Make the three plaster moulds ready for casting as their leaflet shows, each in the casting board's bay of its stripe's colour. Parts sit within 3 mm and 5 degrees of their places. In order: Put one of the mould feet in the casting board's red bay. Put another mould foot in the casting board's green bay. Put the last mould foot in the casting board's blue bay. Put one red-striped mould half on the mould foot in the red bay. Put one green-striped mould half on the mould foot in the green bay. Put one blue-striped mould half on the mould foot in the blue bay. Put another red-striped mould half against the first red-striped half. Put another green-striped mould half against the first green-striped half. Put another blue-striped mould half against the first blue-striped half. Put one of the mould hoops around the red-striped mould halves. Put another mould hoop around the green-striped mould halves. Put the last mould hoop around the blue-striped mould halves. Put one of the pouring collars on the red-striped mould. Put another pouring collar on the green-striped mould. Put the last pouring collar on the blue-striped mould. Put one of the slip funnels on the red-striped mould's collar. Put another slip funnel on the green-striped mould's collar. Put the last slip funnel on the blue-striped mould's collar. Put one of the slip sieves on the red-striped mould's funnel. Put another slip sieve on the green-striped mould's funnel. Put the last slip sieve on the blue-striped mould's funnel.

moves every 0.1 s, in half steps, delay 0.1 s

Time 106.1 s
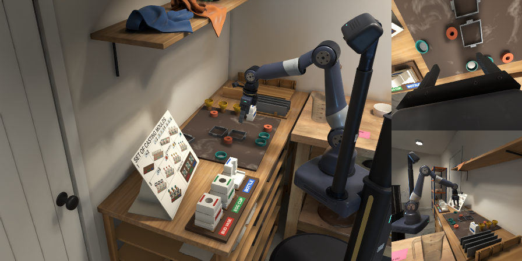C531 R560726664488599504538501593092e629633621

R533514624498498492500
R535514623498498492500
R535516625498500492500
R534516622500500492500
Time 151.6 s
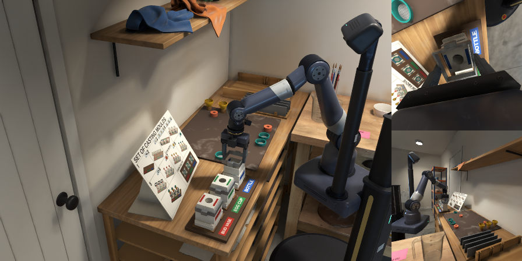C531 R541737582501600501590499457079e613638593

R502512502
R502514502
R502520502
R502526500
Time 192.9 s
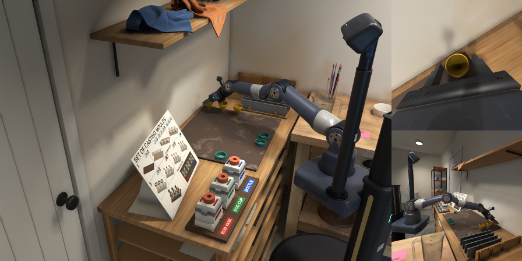C531 R517752762444564552568500573072e602693667

R502498500500500500460
R502498500500500500460
R504498499500500500460
R503498497500500500460
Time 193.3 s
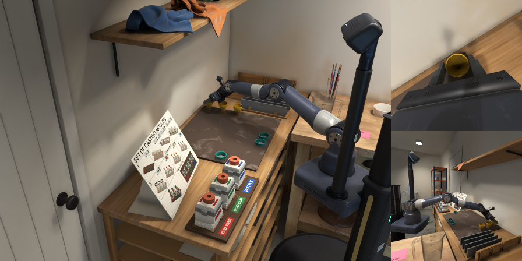C531 R517752762444564552568500573053e602693667

R502498498500500500490
R502498500500500500490
R502498500500500500490
hold
hold
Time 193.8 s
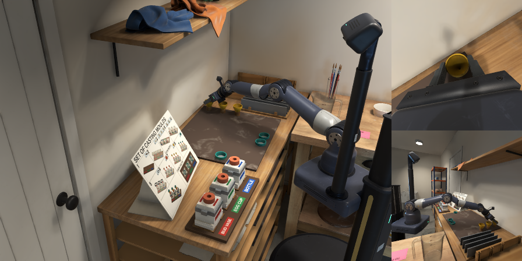C531 R517752762444565552568500573052e602693667

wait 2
R501478496
R502456489
R502430471
R501418449500498500500
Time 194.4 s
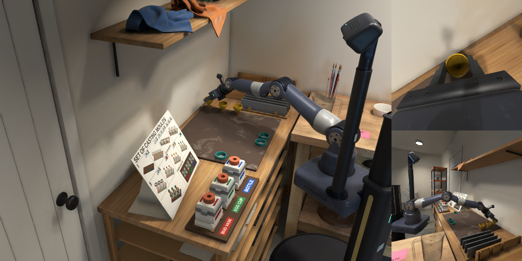C531 R517744759444564552568500573052e602686665

R500416422500496500500
R499430398498494500500
R498446384500492500500
R498460378500492500500
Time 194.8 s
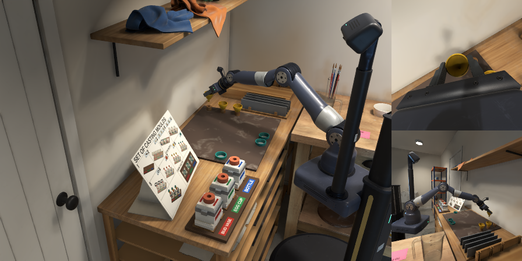C531 R516729738442564550565500576052e606663652

R500472375498492500500
R499478371498492498500
R499484371500492498500
R497488372500490500500
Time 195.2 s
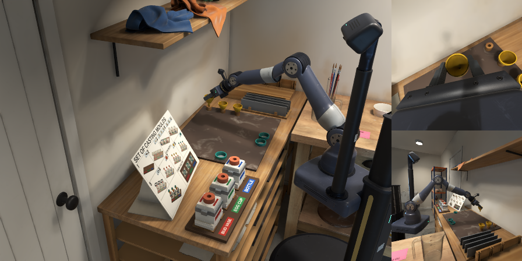C531 R516724711439564547561500579052e610648637

R497490372500490500500
R497490370500490500500
R497490370498490500500
R499490369498490500500
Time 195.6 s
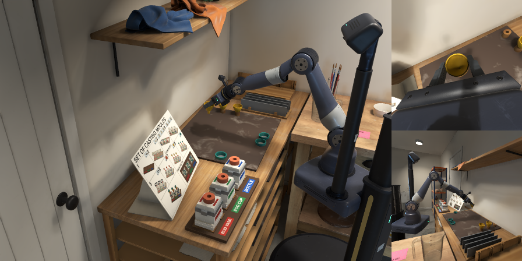C531 R515722683436564542555500584052e615640623

R499490369500488500500
R499492369500488500500
R498492367498490500500
R498492367498490500500
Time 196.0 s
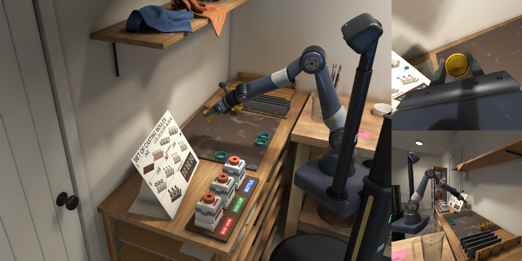C531 R513720651432564536547500588052e619635612

R501492369498488500500
R501492371500488500500
R499492369500490498500
R499492369498490500500
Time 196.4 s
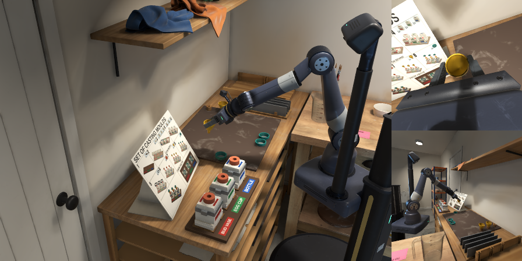C531 R513719626430564532541499591052e623633602

R499492371498488500500
R499492371500488500500
R499492371500490500500
R499492371498490500500
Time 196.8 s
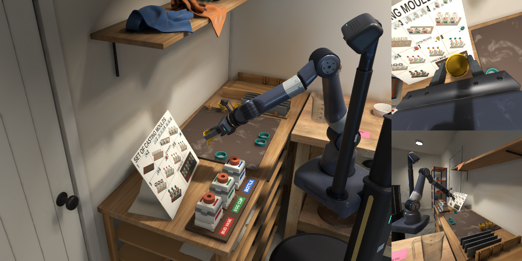C531 R512717598428564526534500594052e623633594

R499492371498488500500
R499492371500490500500
R499490371500490500500
R499492373498490500500
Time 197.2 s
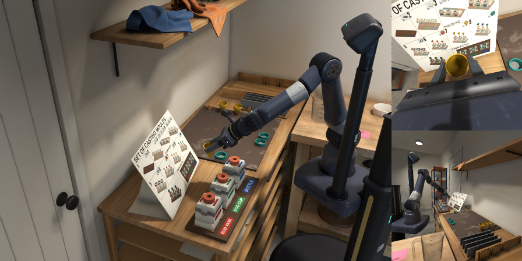C531 R511716570426564521527500596052e622634585

R499492371498490500500
R499496373500492500500
R499498373500492500500
R501500379500492500500
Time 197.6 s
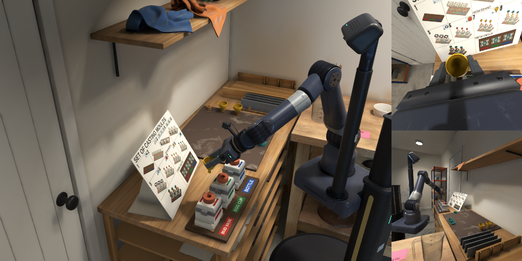C531 R510715542425565516521500598052e618639573

R502502395498494500500
R500506414498496500500
R500510441500496500500
R500514463
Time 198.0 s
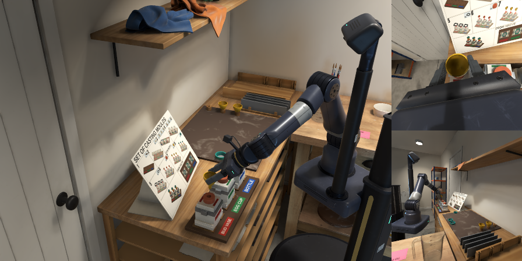C531 R510717522425565514517500598052e615645563

R501508484
hold
hold
hold
hold
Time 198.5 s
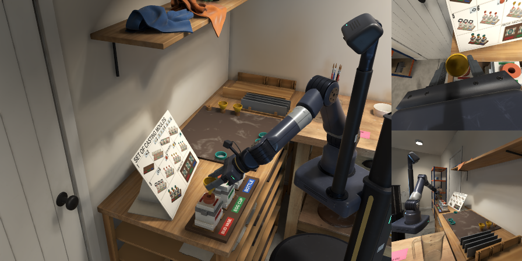C531 R510718521425565513517500599052e614646562

hold
R501498506
hold
hold
hold
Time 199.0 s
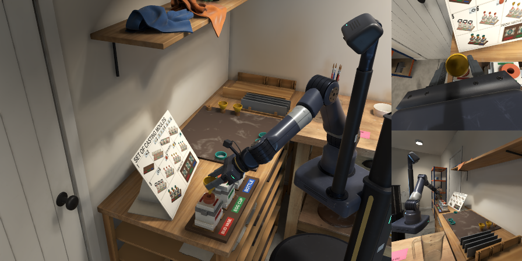C531 R510718521425565513517500599052e614646562

R497508507500500498500
R494514509499500494500
R495514507
R501512504
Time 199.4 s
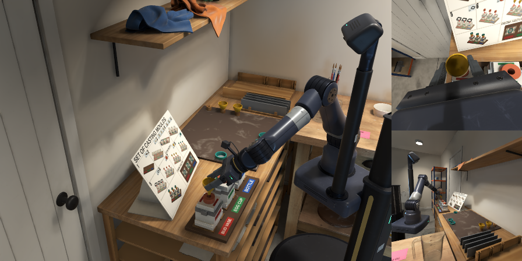C531 R509720522427567513517500599052e613647562

R503514503
R503516503
R500522502
R500526502
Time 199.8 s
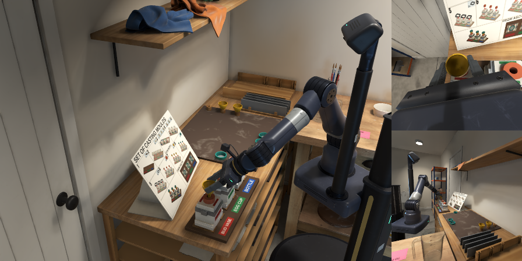C531 R509724522427567513517500599052e612648562

R500522502
R502512502
hold
hold
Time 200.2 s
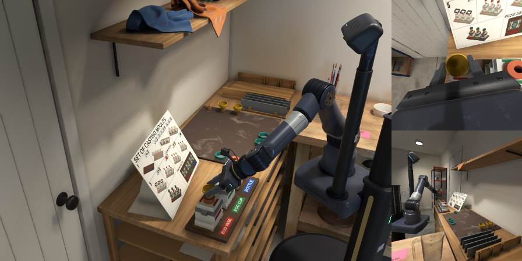C531 R509727522427567513517500598052e611649561

R502500502502500500520
hold
hold
hold
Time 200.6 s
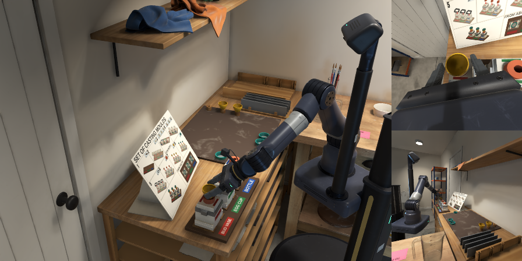C531 R509728522427567514517499598072e611649561

hold
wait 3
R500480502
R501458506
R503436522
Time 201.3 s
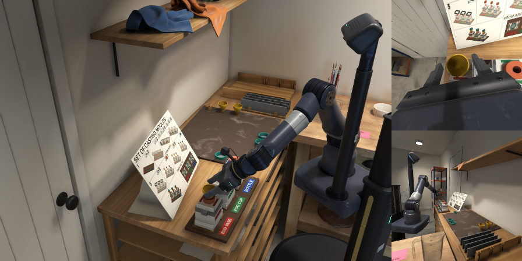C531 R509723522427567514517499599072e612648562

R505426544498502498500
R509442582497506497500
R514470612499510496500
R515492626499512496500
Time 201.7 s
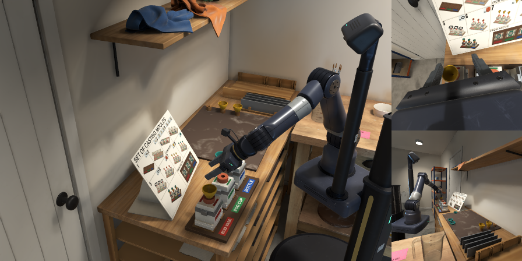C531 R511712538428568516521500598072e618640572

R515504626499512496500
R515512626499512496500
R515514628499512494500
R515514626499512494500
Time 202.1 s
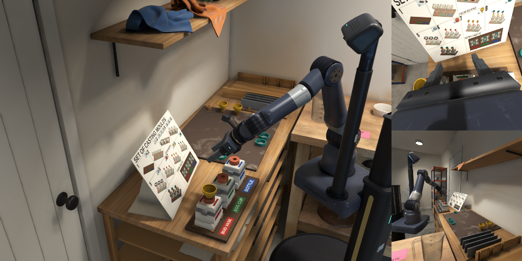C531 R514714565432571521529500596072e623634583

R515514626499514494500
R517516627499514494500
R517514625499514494500
R517514625499514494500
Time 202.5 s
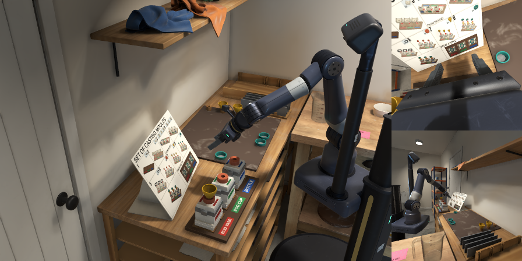C531 R518718592438574526539500592072e625632592

R517514627499516494500
R517514625499516494500
R517516627499516494500
R517516625497516495500
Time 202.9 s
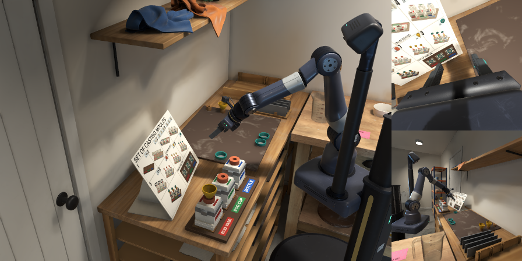C531 R521721620444577531549500587072e625632600

R519516625497516495500
R517514627497516495500
R517514627497516495500
R519514625497516497500
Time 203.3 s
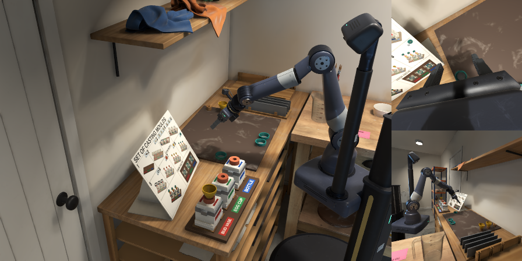C531 R525725647452580535559500581072e622633609

R519514625499516496500
R519514625497516495500
R519514625497516495500
R519514625497516497500
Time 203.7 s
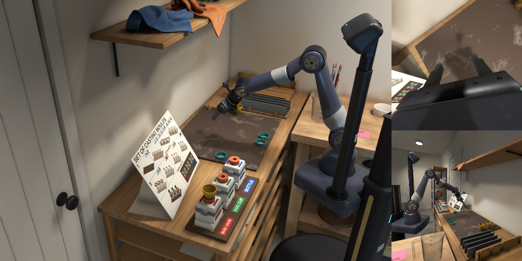C531 R528728674459583538568500574072e618637619

R519514625497516497500
R519514625497514497500
R518514623497514497500
R518514621497514497500
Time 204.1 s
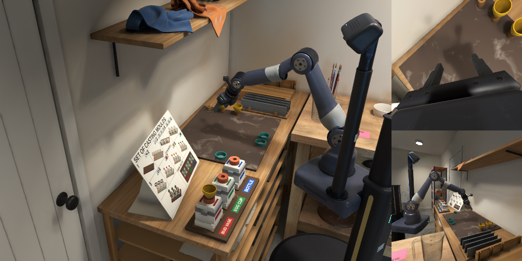C531 R532732701465585539575500566072e613645633

R518514621497512497500
R518516623497512497500
R518518621498512498500
R517520619498512498500
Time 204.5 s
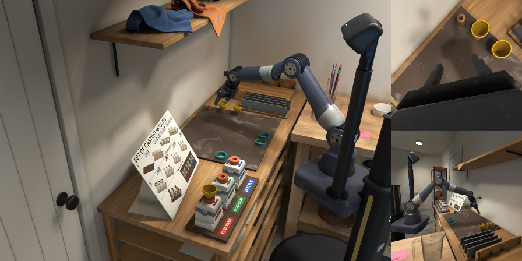C531 R535736727471587540581500559072e609657648

R518520611498510498500
R515520597498508498500
R513520579500506500500
R508520556502504500500
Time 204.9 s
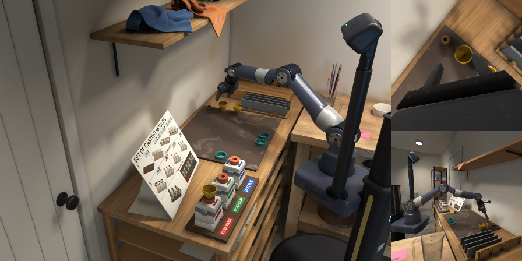C531 R538741749475588539584500554072e606674661

R505518532
R503510514
R503500503
hold
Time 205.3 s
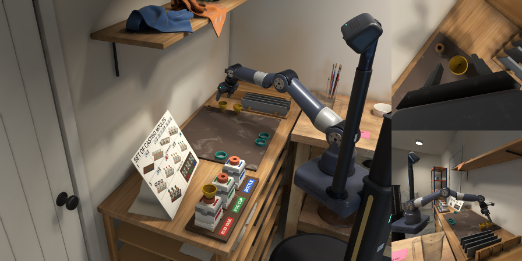C531 R539743753475588540585500553072e605680664

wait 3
R502498498
R503498495
hold
hold
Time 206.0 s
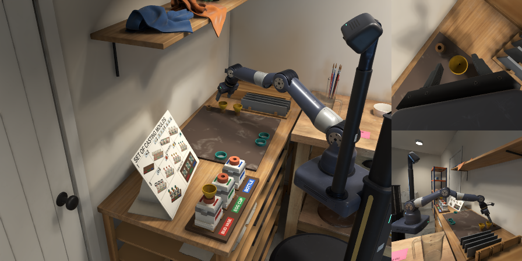C531 R539744753475588540585500553072e605679664

hold
R502510498
R501524496
R501536496
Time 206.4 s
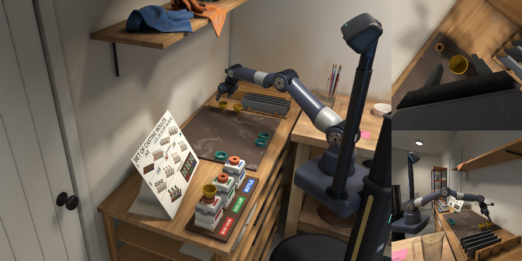C531 R539745753475588540585500553072e605679664

R502538498
R503530497
R504516499
R502502500
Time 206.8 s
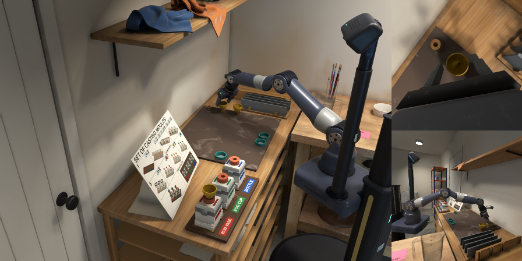C531 R539753752475588540585500553072e605681665

hold
hold
hold
R502498500498500500460
R502498500498500500460
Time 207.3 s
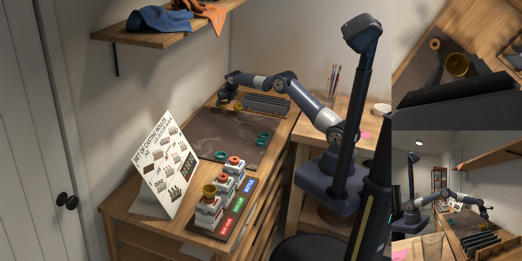C531 R539753752475588540585500553072e605682665

R504498499500500500460
R502498498500500500460
R502498498500500500460
R502498500500500500490
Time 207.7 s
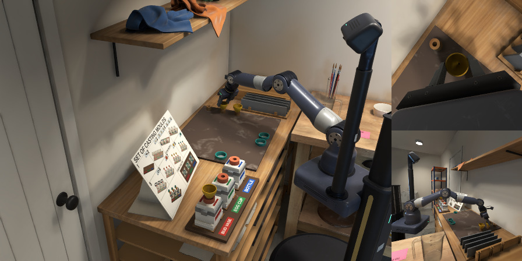C531 R539753752475589539585500553053e605682665

R502498500500500500490
R502498500500500500490
hold
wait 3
R503480495
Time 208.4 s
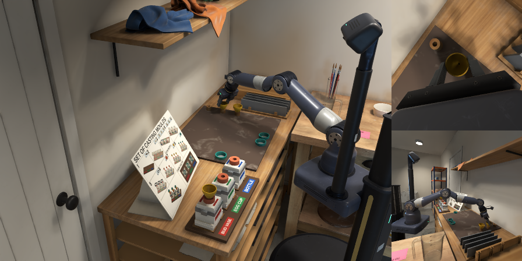C531 R539753752475589539585500553053e605682665

R502456489
R500430471
R499416447500498500500
R497416419500496500500
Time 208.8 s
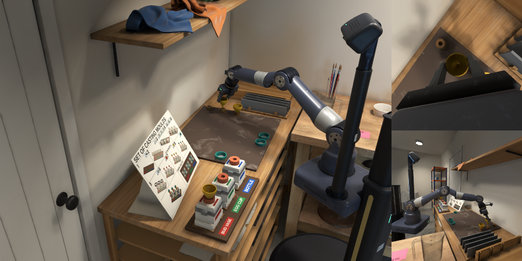C531 R538740746475588540584500554053e606671659

R494430397500494500500
R493446383500492500500
R494458378498490500500
R494468375498490500500
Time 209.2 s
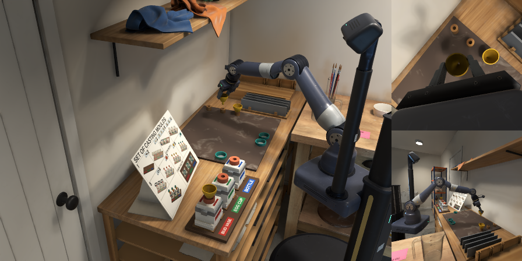C531 R536727722472588539581500558053e611652644

R493476371500490498500
R493482371500490498500
R492484369498488500500
R493486371498488500500
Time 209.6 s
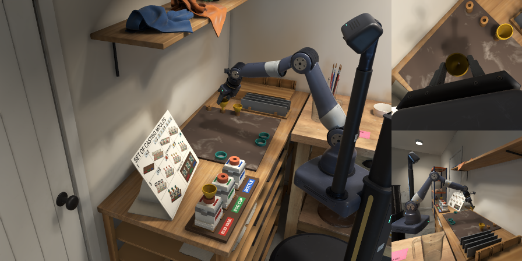C531 R534723694470588536576499565053e616641628

R495488370498488500500
R492490369500488500500
R492490369500486500500
R492490369498486498500
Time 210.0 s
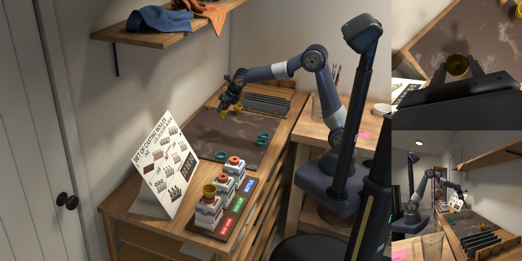C531 R532721666467588534570499572053e622634615

R493488371498488498500
R493488371500488500500
R495488370500486500500
R493490371498486500500
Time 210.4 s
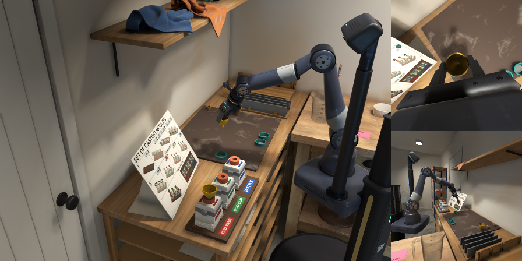C531 R530719638464588531563498578053e626631606

R493490371498486500500
R492490369498488500500
R495488370500488500500
R493490371500488500500
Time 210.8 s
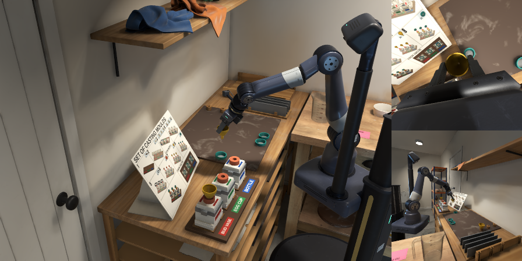C531 R528717609461588527555498583053e628631598

R493490371498488500500
R493492371498490500500
R493492371498490500500
R493496373500490498500
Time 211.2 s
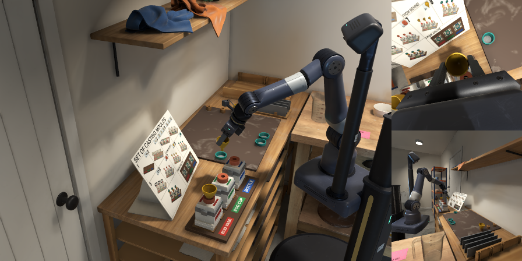C531 R526715581459588524549499587053e625632589

R494498377500490500500
R495502393498492500500
R498506413498494500500
R498510441
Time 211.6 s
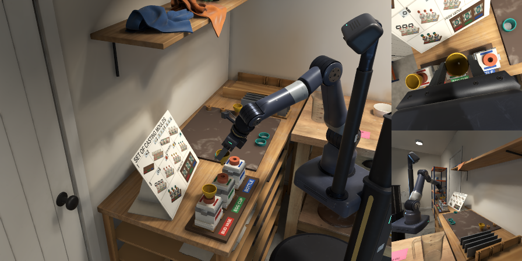C531 R524716558458588522543498590053e620636580

R498512462
R501510484
hold
R502498502500498500500
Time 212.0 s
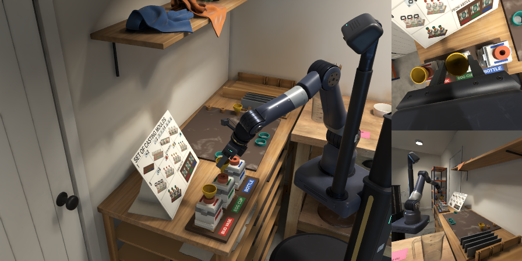C531 R524718552458588521543499590053e619638578

hold
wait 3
R501500504
hold
hold
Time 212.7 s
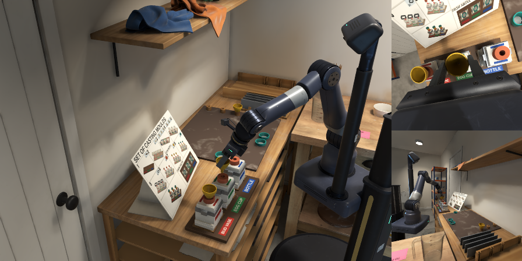C531 R524718553458588521542498591053e619638578

hold
R504508501498500498500
R506518501497500497500
R504520501497500497500
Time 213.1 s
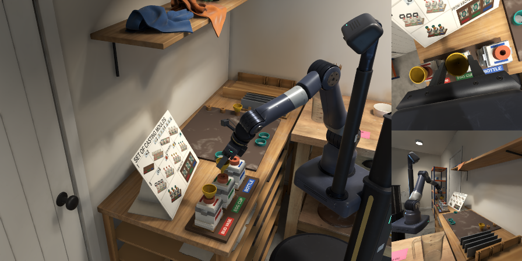C531 R525720553460589520542499591053e618638578

R502514502
R500512502
R502514502
R502522502
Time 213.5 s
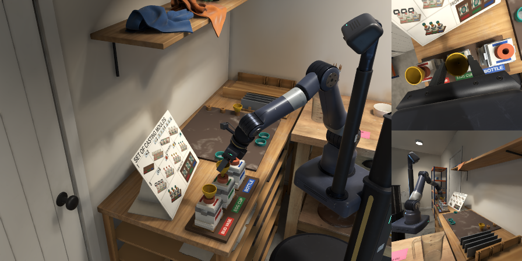C531 R524723553460590520542499591053e617638577

R502526502
R500522502
R500512502
R502504502
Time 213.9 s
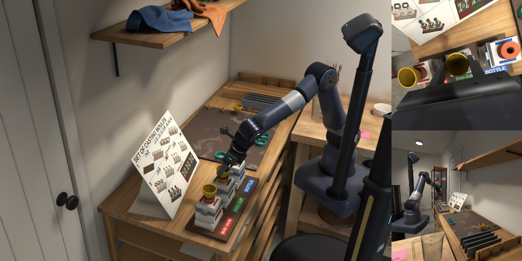C531 R524728553460590520542499591053e616639577

R502502502
hold
hold
R502502502500500500519
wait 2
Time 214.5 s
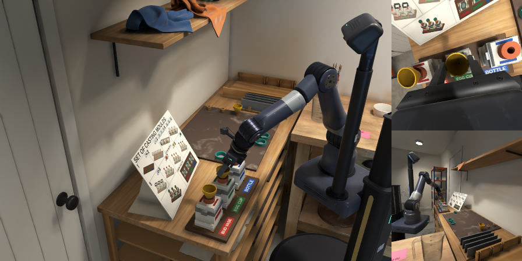C531 R525728553460589520542499591059e616639577

hold
hold
hold
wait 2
R500478502
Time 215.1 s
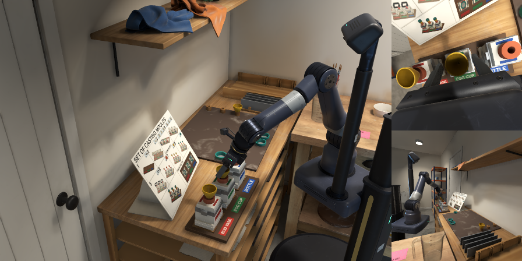C531 R525728553460589520542499591072e616639577

R501458506
R505436523
R510428547500502498500
R516444583499506496500
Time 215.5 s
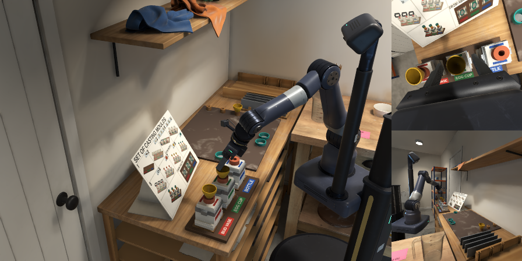C531 R525716557460590520543499590072e621636581

R520472612499508496500
R523498624497510497500
R523510628497510497500
R523516626499510496500
